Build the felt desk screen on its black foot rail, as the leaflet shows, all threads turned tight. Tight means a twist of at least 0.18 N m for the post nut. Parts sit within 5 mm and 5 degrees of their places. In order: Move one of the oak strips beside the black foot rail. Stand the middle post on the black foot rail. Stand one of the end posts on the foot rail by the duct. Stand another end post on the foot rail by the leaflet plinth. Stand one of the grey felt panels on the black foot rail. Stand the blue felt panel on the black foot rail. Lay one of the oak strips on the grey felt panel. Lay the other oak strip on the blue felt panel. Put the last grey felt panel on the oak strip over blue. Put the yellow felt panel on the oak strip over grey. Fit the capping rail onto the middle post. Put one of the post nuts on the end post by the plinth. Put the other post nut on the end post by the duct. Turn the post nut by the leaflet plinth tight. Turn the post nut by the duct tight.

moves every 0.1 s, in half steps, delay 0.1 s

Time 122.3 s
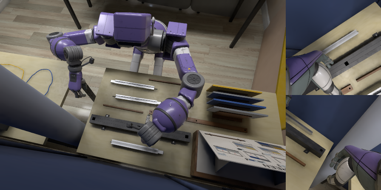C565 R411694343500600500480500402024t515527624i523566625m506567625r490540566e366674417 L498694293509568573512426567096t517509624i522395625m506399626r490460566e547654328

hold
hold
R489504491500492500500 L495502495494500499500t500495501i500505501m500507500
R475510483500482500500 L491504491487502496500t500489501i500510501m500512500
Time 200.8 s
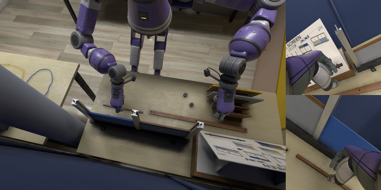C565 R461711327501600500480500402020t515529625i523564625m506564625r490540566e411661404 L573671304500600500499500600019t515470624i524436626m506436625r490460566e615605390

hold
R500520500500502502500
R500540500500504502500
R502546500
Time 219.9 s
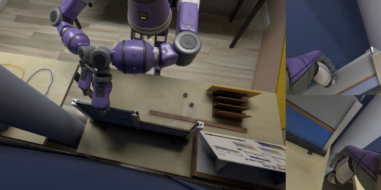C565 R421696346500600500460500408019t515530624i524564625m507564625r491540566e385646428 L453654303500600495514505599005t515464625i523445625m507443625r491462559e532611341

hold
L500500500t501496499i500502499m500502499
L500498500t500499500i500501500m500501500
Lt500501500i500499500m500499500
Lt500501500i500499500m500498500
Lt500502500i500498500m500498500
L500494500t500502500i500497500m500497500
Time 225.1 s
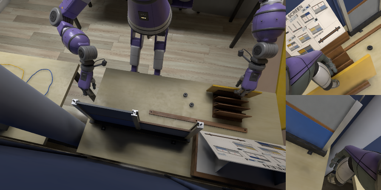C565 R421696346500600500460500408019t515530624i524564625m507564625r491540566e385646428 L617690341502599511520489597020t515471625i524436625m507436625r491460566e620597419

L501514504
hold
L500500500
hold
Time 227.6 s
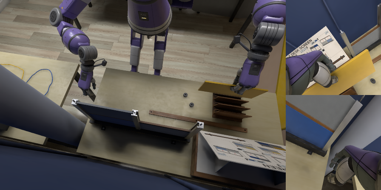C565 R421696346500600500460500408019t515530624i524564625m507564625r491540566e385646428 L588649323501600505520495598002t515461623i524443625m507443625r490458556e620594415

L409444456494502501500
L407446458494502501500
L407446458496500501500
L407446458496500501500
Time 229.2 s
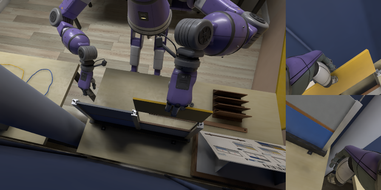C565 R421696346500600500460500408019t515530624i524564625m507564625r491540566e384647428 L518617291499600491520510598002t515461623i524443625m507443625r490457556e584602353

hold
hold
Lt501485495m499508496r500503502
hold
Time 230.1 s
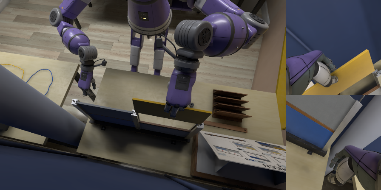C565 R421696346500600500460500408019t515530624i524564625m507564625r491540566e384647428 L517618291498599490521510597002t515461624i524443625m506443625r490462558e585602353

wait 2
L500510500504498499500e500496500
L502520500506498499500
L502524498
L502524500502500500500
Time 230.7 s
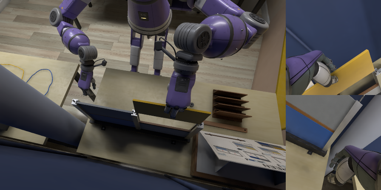C565 R421696346500600500460500408019t515530624i524564625m507564625r491540566e384646428 L518621291498600493520507598002t515461624i524443625m506443625r490462558e585602353

L500522500
L500520500
L500520500
L500518500
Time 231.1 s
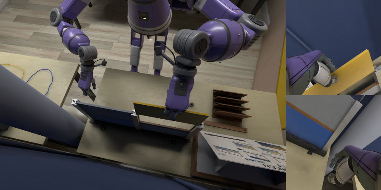C565 R421696346500600500460500408019t515530624i524564625m507564625r491540566e384646428 L518625291498600493520507598002t515461624i524443625m506443625r490462558e585604353

L500512500
hold
hold
hold
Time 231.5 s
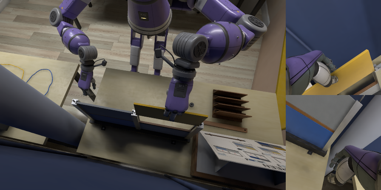C565 R421696346500600500460500408019t515530624i524564625m507564625r491540566e384646428 L518627290498600493520507598002t515461624i524444625m506443625r490462558e586605354

L500524500
L500550500
L500574500
L500584500
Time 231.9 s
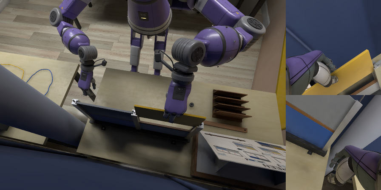C565 R421696346500600500460500408019t515530624i524564625m507564625r491540566e384646428 L518634290498600493520507598002t515461624i524444625m506443625r490462558e586608354

L500584502502500498500e507526509
L500576502
L500560500
L500538500
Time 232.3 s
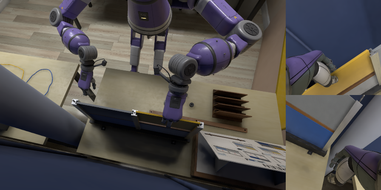C565 R421696346500600500460500408019t515530624i524564625m507564625r491540566e384646428 L518651291499600494520506598002t515461624i524444625m506443625r490462558e588614356

L500518500
L500506500
L500500500
hold
Lt501488496i499506498m500506497
Lt500496499i500502499m500502499
L500498500t500501500i500499500m500499500
Lt500501500
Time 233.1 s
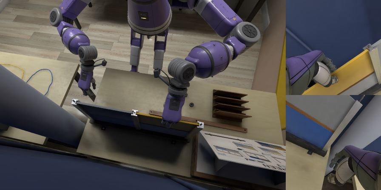C565 R421696346500600500460500408019t515530624i524564625m507564625r491540566e384646428 L518655291499600494520506598005t515462624i524443625m507443625r490462558e588616357

Lt500502500i500498500m500498500
L500498500t500502500i500498500m500498500
L500494500t500506500i500494500m500494500r500500501
L500478500t500506500r500499504
L500460502r500498506
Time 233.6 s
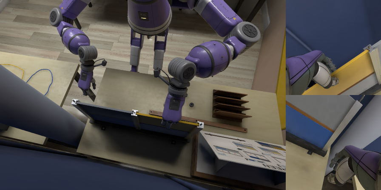C565 R421696346500600500460500408019t515530624i524564625m507564625r491540566e384646428 L518654291499600494520506598013t515467624i524438625m507438625r490462559e588616357

L505450505
L516454512500498500500r500499504
L534472524502496502500r500499502
L552488537502494502500
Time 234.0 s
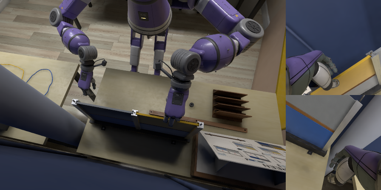C565 R421696346500600500460500408019t515530624i524564625m507564625r491540566e384646428 L520644292499600494519506598019t515470624i524436625m507436625r490460565e589613357

L569510545502492500500
L579522547502492500500
L586536538504492499500
L587542528504492499500
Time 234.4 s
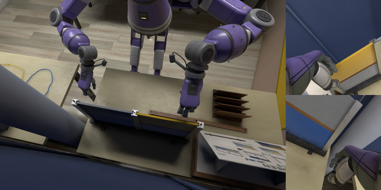C565 R421696346500600500460500408019t515530624i524564625m507564625r491540566e384646428 L535647302499600495514505599019t515470624i524436625m507436625r490460566e600611367

L586548520504492499500
L587552514504490499500
L588554508504490499500
L585554502504492499500
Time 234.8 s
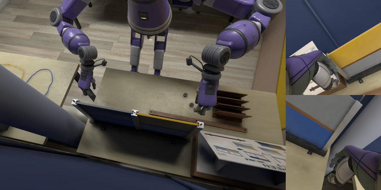C565 R421696346500600500460500408019t515530624i524564625m507564625r491540566e384646428 L553657306499600498507502600019t515470624i524436625m507436625r490460566e610609381

L584554496504492499500
L576550493502492500500
L561540491502492498500
L542528494500494498500
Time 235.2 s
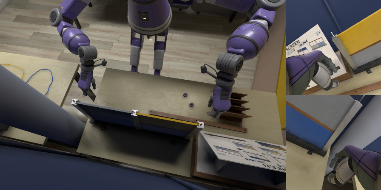C565 R421696346500600500460500408019t515530624i524564625m507564625r491540566e384646428 L570668305500600500501500600019t515470624i524436625m507436625r490460566e614606389

L520514497
hold
L500500500
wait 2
B499504501
B496511502
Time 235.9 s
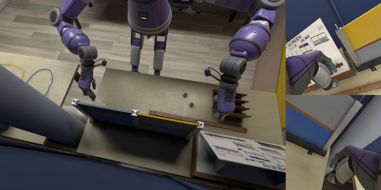C565 R421696346500600500460500408019t515530624i524564625m507564625r491540566e384646428 L574671305500600500500500600019t515470624i524436625m507436625r490460566e615606390

B493520503
B491526503
B490530504
B489532505
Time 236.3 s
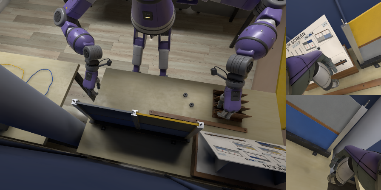C565 R430696346500600500461500408019t515530624i524564625m507564625r491540566e392646428 L582671306501600500499500600019t515470624i524436625m507436625r490460566e623606392

B489532505
B490529504
B492524504
B494517503
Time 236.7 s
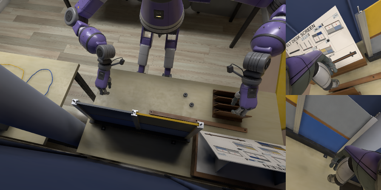C565 R445696347500600500462500408019t515530624i524564625m507564625r491540566e406647428 L599671309500600500497500600019t515470624i524436625m507436625r490460566e637606395

B497509501
hold
hold
L498500498
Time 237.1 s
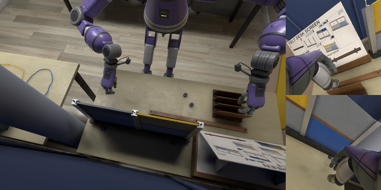C565 R451696347500600500462500407019t515530624i524564625m507564625r491540566e411647428 L604671310500600500497500600019t515470624i524436625m507436625r490460566e643606397

hold
hold
hold
hold
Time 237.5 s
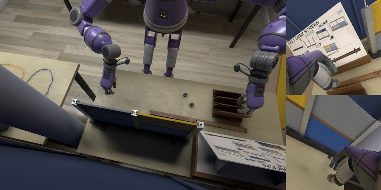C565 R450696347500600500462500407019t515530624i524564625m507564625r491540566e411646428 L604671309500600500497500600019t515470624i524436625m507436625r490460566e642606396

hold
Lt500505501i500494502m499504498
Lt500517502i498480503m498515486
Lt500531501i495469501m499522467
Lt500534499i495468498m500518459
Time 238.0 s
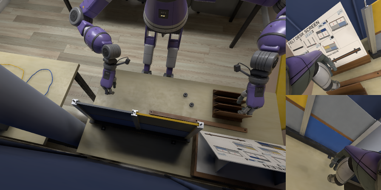C565 R450696347500600500462500407019t515530624i524564625m507564625r491540566e411646428 L604671309500600500497500600030t515480626i523423628m505445617r490460566e642606396

Lt500527497i493477496m501507467
hold
Lm501500494
Lm500499496
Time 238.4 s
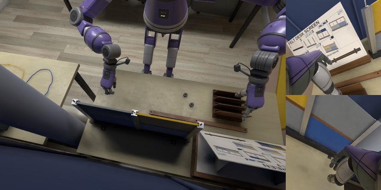C565 R450696347500600500462500407019t515530624i524564625m507564625r491540566e411646428 L604671309500600500497500600069t515511623i516396624m506458578r490460566e642606396

Lt500501500m500499497
hold
hold
L492510499500502500500t500497501i500503501
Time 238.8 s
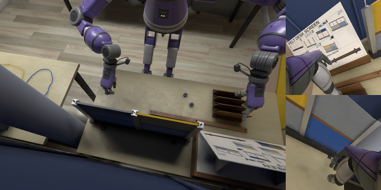C565 R450696347500600500462500407019t515530624i524564625m507564625r491540566e411646428 L604671309500600500497500600071t515512623i515396624m506457575r490460566e642606396

L482520500500504500500t500492501i500508501
L478524500500504500500t500487501i500512501
L476524499500504500500t500489500i500511500
L470530497500504500500t500490498
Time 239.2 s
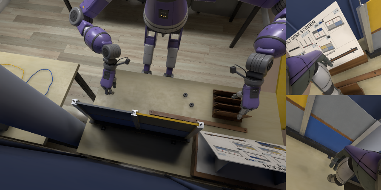C565 R450696347500600500462500407019t515530624i524564625m507564625r491540566e411647428 L600675309500600500499500600055t515502624i515407627m506457575r490460566e642608395

L466538498500506500500t500490492i499507491
L464542500500508500500t501487483i500511483
L464540500498508500500t501490484i501511483
L462540500498506500500t500491489i501509489
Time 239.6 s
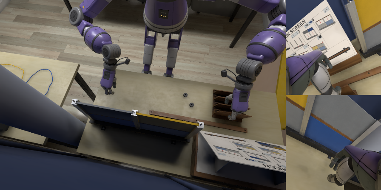C565 R450696347500600500462500407019t515530624i524564625m507564625r491540566e411647428 L593682309500600500504500600034t516487614i515420614m506457575r490460566e639612391

L462540498500506500500t499496498i500500501
L460542499500506500500t500490497i501508497m500500498r500500498
L462542498500508502500t501496499i501504499m500500499r500500501
L462542500500508502500t501496498i501503498r500500499
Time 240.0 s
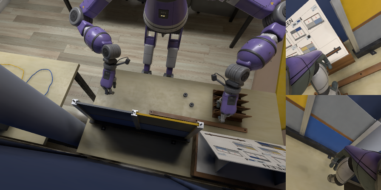C565 R450696347500600500462500407019t515530624i524564625m507564625r491540566e411646428 L585691309500600500509500600022t516478606i516427608m506457574r490460565e636618387

L464542500500506500500t501488497i501509497m500500497r500500498
L464544500498506500500t500500501i500500501m500500501r500500501
L464542500498506500500t500499500i501506499m501500500r500499500
L466544498500506500500t500507502i499495502m500500502r500500502
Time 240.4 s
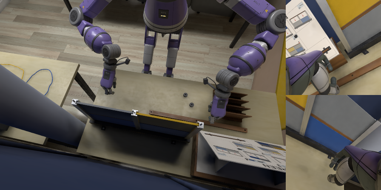C565 R450696347500600500462500407019t515530624i524564625m507564625r491540566e411646428 L577700309500600499514501599012t517472605i517432607m506457573r490460565e632624383

L467542494500506500500e475524479
L469540493500506500500i499496501
L469538495500506500500
L479534496500506500500
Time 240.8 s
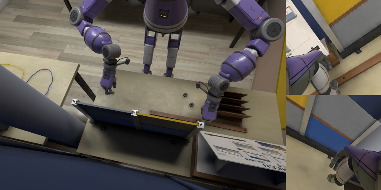C565 R450696347500600500462500407019t515530624i524564625m507564625r491540566e411647428 L570709308500600500518500598019t517477606i517429608m506457574r490460566e627630379

L488528497
L494524499500502500500
L496522498500502500500
L498514500
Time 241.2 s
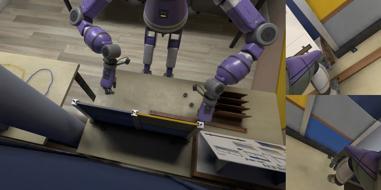C565 R450696347500600500462500407019t515530624i524564625m507564625r491540566e411647428 L567715307500600500521500598020t517477607i517429608m506457574r490460566e624634377

L498506500
hold
hold
L500520500
L500540500
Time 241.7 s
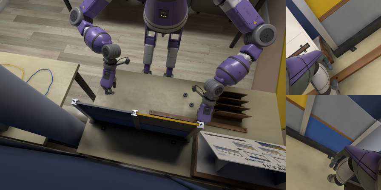C565 R450696347500600500462500407019t515530624i524564625m507564625r491540566e411647428 L567716307500600500521500598020t517477607i517429608m506457574r490460566e623635377

L500546500
L500536498
L500520500500502498500
hold
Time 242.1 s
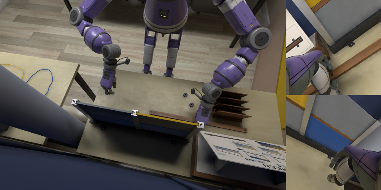C565 R450696347500600500462500407019t515530624i524564625m507564625r491540566e411647428 L567725307500600500521500598020t517477607i517429608m506457574r490460566e620640377

L500504502
hold
Lt500497500i500502501
Lt500495500i500504501
hold
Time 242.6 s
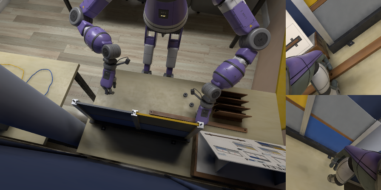C565 R450696347500600500462500407019t515530624i524564625m507564625r491540566e411647428 L567725307500600499522500598018t517477606i517430607m506457574r490460566e620640377

Li500505500
Lt500498500i500505500
hold
Lt500498500
